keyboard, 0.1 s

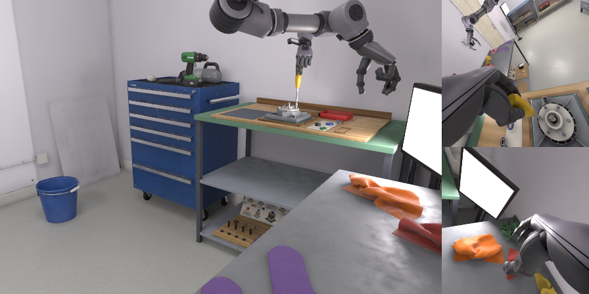R 444 123 1010, 0 100 0, 100 0 -2, 53, tips 15 13 124, 24 81 125, 5 81 126, -11 40 66, -27 38 59. L 395 137 1796, -4 100 0, 21 1 98, 21, tips 15 -25 124, 22 -61 126, 5 -62 125, -12 -43 55, -28 -40 51. Base. Camera 1243, 0 29 96, 100 -1 0

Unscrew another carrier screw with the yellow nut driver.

L> f2 x15
